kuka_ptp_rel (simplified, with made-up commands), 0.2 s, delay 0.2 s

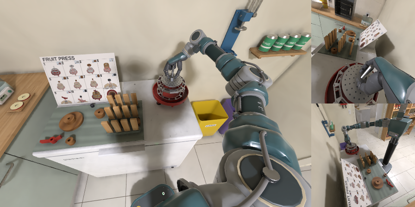R joints 73 59 -64 55 116 -87 -54, 574 -380 183, -22 18 -96, 60 80 1, 23, tips 14 28 124, 23 66 125, 6 67 125, -10 43 56, -22 42 51. Torso joints 748. Base. Camera 122 -41 614, 56 -29 -77, -46 -89 0

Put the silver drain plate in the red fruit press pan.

PTP_REL {A1 -1.84, A2 -0.66, A3 0.30, A4 -0.93, A5 0.00, A6 1.20, A7 -1.47}
GRIP(8.1)
